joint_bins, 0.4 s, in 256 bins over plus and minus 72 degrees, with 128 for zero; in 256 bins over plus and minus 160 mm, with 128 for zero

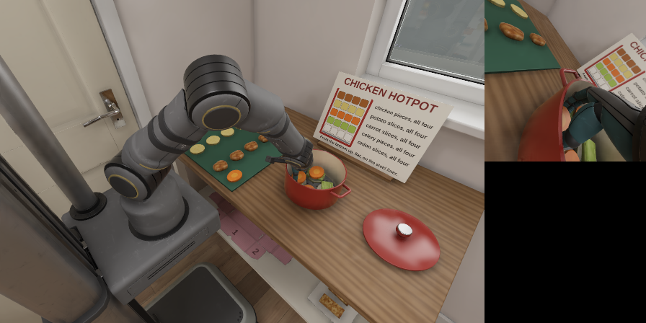R joints 62 40 37 115 39 10 -91, 479 -129 40, 0 0 -100, 95 31 0, 53, tips 12 7 105, 18 73 106, 3 73 106. Torso joints 572. Base. Camera -33 -431 625, 49 56 -67, 72 -69 -4

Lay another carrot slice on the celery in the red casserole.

128 128 128 128 128 128 128 194 128 124 128 128 131 128 128 131 128 128 128 128 128
